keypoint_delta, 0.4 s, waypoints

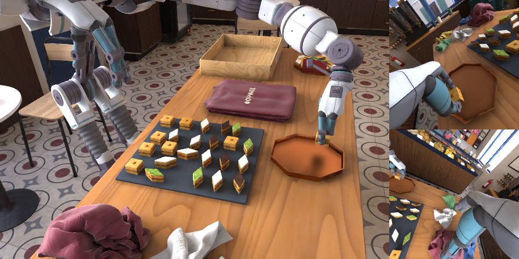R -209 247 629, 0 100 0, 79 0 -61, 119, tips 21 -14 152, 30 130 154, 6 130 155. L 377 583 848, -1 100 1, 36 0 93, 21, tips 22 -29 153, 23 -86 155, 9 -55 81. Base. Camera 652, -2 54 84, 100 5 0

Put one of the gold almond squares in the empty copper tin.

R500499501499501499499501499 L505502497497500486508500515t501494499i501506499m500500500 B500500500
